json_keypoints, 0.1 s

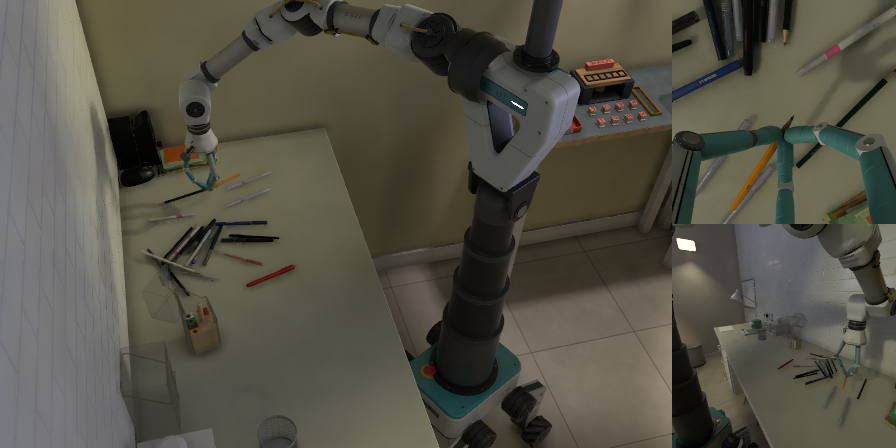R 361 -701 74, 0 0 -100, -4 -100 0, 1, tips 0 -9 199, 6 4 199, -4 4 199. Base. Camera 1093 722 1554, -44 -53 -72, -77 64 0
{"arm": {"points": [360.9, -700.3, 193.8, 361.4, -690.1, 73.7, 360.7, -711.3, 73.8], "thumb": [0.0, -8.8, 198.9], "index": [5.9, 3.9, 198.5], "middle": [-3.6, 3.6, 198.9]}, "base": [0.0, 0.0, 0.000]}

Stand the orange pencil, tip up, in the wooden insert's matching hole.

{"arm": {"points": [361.3, -700.6, 198.6, 361.6, -690.8, 78.6, 360.9, -710.8, 78.6], "thumb": [0.0, -3.3, 197.2], "index": [0.2, 0.2, 196.3], "middle": [2.7, -1.9, 196.0]}, "base": [-0.1, 0.1, 0.000]}
